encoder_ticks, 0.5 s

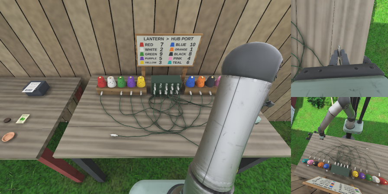R joints 13 30 -37 113 18 31 21, 395 -369 106, 5 -25 -97, -98 -19 0, 12. Torso joints 491. Base. Head 0 46. Camera 13 150 704, 70 0 -72, 0 -100 0
2194,2394,1632,3333,2252,2395,2287,12,491,0,0,2048,2048,2569

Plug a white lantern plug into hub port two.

2066,2345,1673,3357,2196,2393,2279,0,491,0,0,2048,2048,2569
